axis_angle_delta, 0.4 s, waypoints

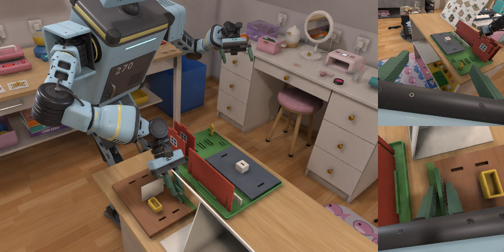R 606 -301 809, 62 -18 -77, -27 -96 1, 19. L 443 320 1022, 65 -69 -31, -75 -66 -9, 110. Base. Camera 1041 -849 1551, -48 66 -57, 79 61 4

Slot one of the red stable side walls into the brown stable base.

right position: 0.1 0.0 0.8; rotation: 0.23 -0.97 0.02 0.3; gripper: 2.3
left position: 0.0 0.0 0.0
base: 0.0 0.0 0.0
